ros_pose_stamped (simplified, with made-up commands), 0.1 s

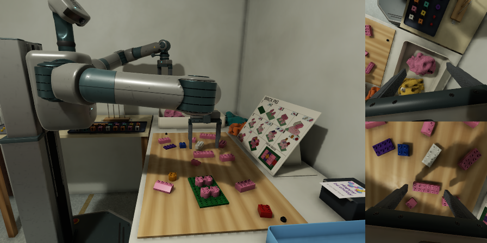R 609 -134 62, 0 -1 -100, 99 -17 0, 114. L 539 480 291, 0 0 -100, -35 94 0, 128. Base. Camera 279 -931 429, 26 92 -28, 96 -27 2
right_pose: {position: {x: 0.6090, y: -0.1339, z: 0.0624}, orientation: {x: 0.765, y: 0.644, z: -0.001, w: 0.002}}
right_gripper: {position: 0.1145}
left_pose: {position: {x: 0.5391, y: 0.4801, z: 0.2908}, orientation: {x: 0.179, y: -0.984, z: 0.002, w: 0.000}}
left_gripper: {position: 0.1280}
base: {forward: 0.0000, left: 0.0000, turn_left: 0.000}

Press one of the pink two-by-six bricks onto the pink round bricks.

right_pose: {position: {x: 0.6087, y: -0.1351, z: 0.0580}, orientation: {x: 0.765, y: 0.644, z: -0.001, w: 0.002}}
